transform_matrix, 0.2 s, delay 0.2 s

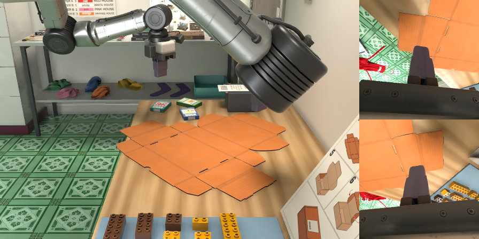R 451 -149 185, 0 0 -100, 21 -98 0, 0. L 368 242 186, 0 0 -100, 21 -98 0, 0. Base. Camera -119 -817 510, 43 82 -39, 88 -47 -1
right matrix: 0.978 0.210 -0.001 0.451 0.210 -0.978 0.001 -0.149 -0.001 -0.001 -1.000 0.185; gripper: 0.000
left matrix: 0.978 0.209 0.000 0.368 0.209 -0.978 0.000 0.242 0.000 0.000 -1.000 0.186; gripper: 0.000
base: 0.000 0.000 0.000

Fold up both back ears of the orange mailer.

right matrix: 0.978 0.210 0.000 0.451 0.210 -0.978 0.002 -0.149 0.000 -0.002 -1.000 0.147
left matrix: 0.978 0.209 0.001 0.368 0.209 -0.978 0.000 0.242 0.001 0.000 -1.000 0.148
